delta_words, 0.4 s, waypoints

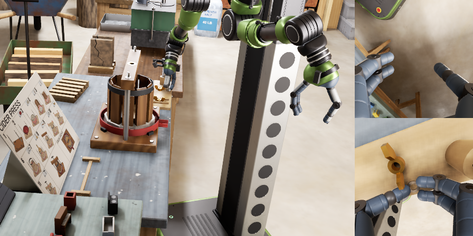R 32 891 2079, 0 100 0, 23 0 97, 8, tips 0 -13 129, 12 12 131, -12 12 131. L 414 545 1188, 0 100 0, 84 0 -54, 63, tips 0 41 145, 12 -39 146, -12 -39 146. Base. Camera 905, 4 44 90, 100 -8 0

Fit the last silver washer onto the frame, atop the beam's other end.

R down 1 tipaway 0 close 8t500503499i500497499m500497499 L right 0 open 1t500500500i500500500m500500500 B500500500
